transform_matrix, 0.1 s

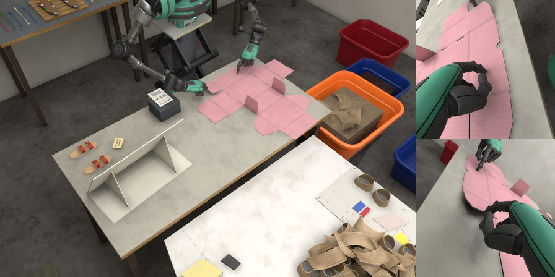R 359 -239 15, 8 26 -96, 28 92 27, 0, tips 33 78 95, 29 100 123, 5 40 64, -10 37 59, -22 38 54. L 362 115 13, -1 4 -100, -26 96 4, 0, tips 33 -78 95, 29 -111 121, 5 -40 64, -10 -38 58, -22 -38 54. Base. Camera 1417 -1197 1341, -47 45 -76, 69 72 1
right matrix: -0.958 0.276 0.085 0.359 0.288 0.923 0.256 -0.239 -0.007 0.270 -0.963 0.015; gripper: 0.000; thumb: 0.033 0.078 0.095; index: 0.029 0.100 0.123; middle: 0.005 0.040 0.064; ring: -0.010 0.037 0.059; little: -0.022 0.038 0.054
left matrix: -0.965 -0.262 -0.013 0.362 -0.263 0.964 0.036 0.115 0.003 0.038 -0.999 0.013; gripper: 0.000; thumb: 0.033 -0.078 0.095; index: 0.029 -0.111 0.121; middle: 0.005 -0.040 0.064; ring: -0.010 -0.038 0.058; little: -0.022 -0.038 0.054
base: 0.000 0.000 0.000

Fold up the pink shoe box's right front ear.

right matrix: -0.960 0.256 0.111 0.360 0.279 0.890 0.360 -0.220 -0.007 0.377 -0.926 0.018; index: 0.032 0.119 0.117
left matrix: -0.965 -0.262 -0.020 0.361 -0.262 0.963 0.066 0.116 0.002 0.069 -0.998 0.006; thumb: 0.033 -0.079 0.094; index: 0.028 -0.112 0.121; ring: -0.010 -0.038 0.059
